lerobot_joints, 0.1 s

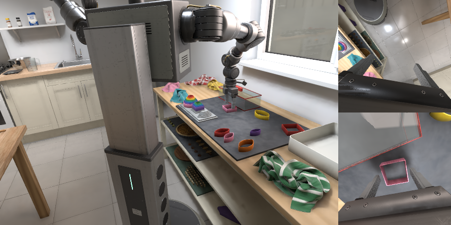R joints 81 23 -124 69 -51 5 16, 576 -280 54, 0 0 -100, -83 -56 0, 82. L joints -7 132 10 112 -72 38 125, 380 507 499, 0 0 -100, 0 100 0, 110. Torso joints 850. Base. Camera -730 -452 589, 83 38 -40, 39 -92 -8
{"right_j1.pos": 80.9, "right_j2.pos": 23.5, "right_j3.pos": -124.3, "right_j4.pos": 69.0, "right_j5.pos": -51.3, "right_j6.pos": 4.5, "right_j7.pos": 15.6, "right_grip.pos": 74, "left_j1.pos": -7.1, "left_j2.pos": 131.7, "left_j3.pos": 10.3, "left_j4.pos": 112.2, "left_j5.pos": -72.3, "left_j6.pos": 37.9, "left_j7.pos": 125.0, "left_grip.pos": 100, "t1.pos": 849.8, "forward.pos": 0.0, "left.pos": 0.0, "turn_left.pos": 0.0}

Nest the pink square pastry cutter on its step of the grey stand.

{"right_j1.pos": 78.6, "right_j2.pos": 22.7, "right_j3.pos": -124.5, "right_j4.pos": 66.1, "right_j5.pos": -49.7, "right_j6.pos": 5.0, "right_j7.pos": 14.3, "right_grip.pos": 74, "left_j1.pos": -7.1, "left_j2.pos": 131.7, "left_j3.pos": 10.3, "left_j4.pos": 112.3, "left_j5.pos": -72.3, "left_j6.pos": 38.0, "left_j7.pos": 125.0, "left_grip.pos": 100, "t1.pos": 849.9, "forward.pos": 0.0, "left.pos": 0.0, "turn_left.pos": 0.0}
